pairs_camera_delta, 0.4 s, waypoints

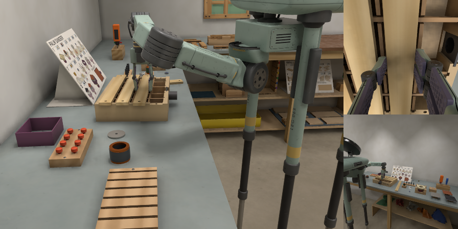R -113 -114 1249, 1 95 32, 100 -1 -2, 43. Base. Camera 455, -1 -93 -38

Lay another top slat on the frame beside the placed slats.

position x=-1 y=+1 z=+0 rotation rx=+0.0 ry=+0.0 rz=+0.1 grip=+15 | base forward=+0 left=+0 turn_left=+0.0
